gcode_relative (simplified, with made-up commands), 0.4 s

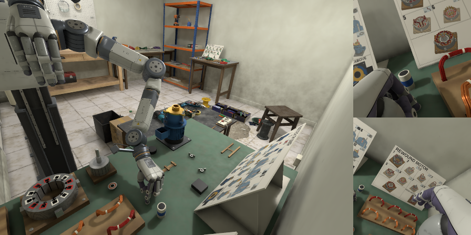R 440 115 430, 0 0 -100, 100 0 0, 96, tips 15 -12 123, 21 106 124, 4 106 125, -13 107 122, -28 104 102. L 587 271 11, 38 -28 -88, -92 -24 -32, 0, tips 21 -44 80, 17 -48 124, 6 -44 74, -10 -40 67, -22 -39 60. Base. Camera 920 115 537, -69 54 -48, 59 81 6

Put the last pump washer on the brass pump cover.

T2 G91 G1 X-18.6 Y14.3 Z-0.1
